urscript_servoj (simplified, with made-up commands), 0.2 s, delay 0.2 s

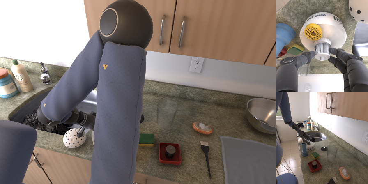R joints 152 3 -117 141 -67 11 153, 541 -43 1024, 54 -30 -79, 48 87 0, 40, tips 0 -32 176, 15 31 178, -15 31 178. Torso joints 527. Camera -21 -344 1748, 77 17 -62, 24 -97 2
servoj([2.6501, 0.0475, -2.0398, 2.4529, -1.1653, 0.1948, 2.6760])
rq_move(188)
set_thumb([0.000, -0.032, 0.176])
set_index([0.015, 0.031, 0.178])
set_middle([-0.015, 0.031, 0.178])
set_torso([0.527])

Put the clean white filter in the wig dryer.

servoj([2.6322, 0.0368, -2.0464, 2.4585, -1.1656, 0.1738, 2.6922])
rq_move(213)
set_thumb([0.000, -0.016, 0.171])
set_index([0.015, 0.019, 0.175])
set_middle([-0.015, 0.017, 0.174])
